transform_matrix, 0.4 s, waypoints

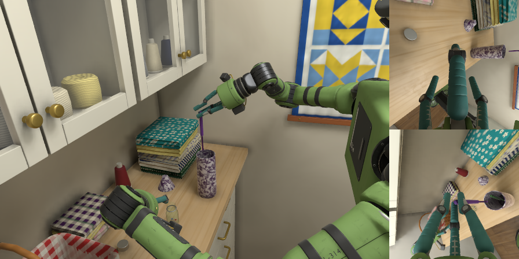R 560 -137 335, 85 11 -51, -14 -89 -43, 17. L 603 159 158, 23 -70 -68, 21 -65 73, 80. Camera 264 637 645, 35 -84 -41, -93 -36 -6
right matrix: 0.507 -0.143 0.850 0.560 -0.440 -0.891 0.113 -0.137 0.741 -0.432 -0.514 0.335; gripper: 0.017
left matrix: 0.950 0.214 0.226 0.603 0.311 -0.646 -0.697 0.159 -0.003 0.732 -0.681 0.158; gripper: 0.080

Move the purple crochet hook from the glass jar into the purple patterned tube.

right matrix: 0.546 -0.168 0.821 0.560 -0.430 -0.897 0.103 -0.148 0.719 -0.409 -0.562 0.239; gripper: 0.006
left matrix: 0.950 0.214 0.227 0.603 0.312 -0.646 -0.696 0.159 -0.003 0.732 -0.681 0.158
